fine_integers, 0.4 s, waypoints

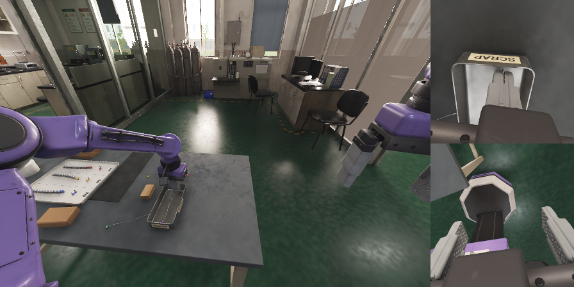R 379 -192 343, 0 0 -100, 0 -100 0, 94. L 502 292 41, 0 0 -100, 6 -100 0, 0. Base. Camera 136 24 533, 81 23 -54, 27 -96 0
37852,-19180,34322,31412,26,13,9400,50182,29158,4069,-31394,-964,22,0,0,0,0

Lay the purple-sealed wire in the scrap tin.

37826,-19185,34270,31410,26,18,9400,50178,29152,1930,-31417,-1036,2,1400,22,0,5
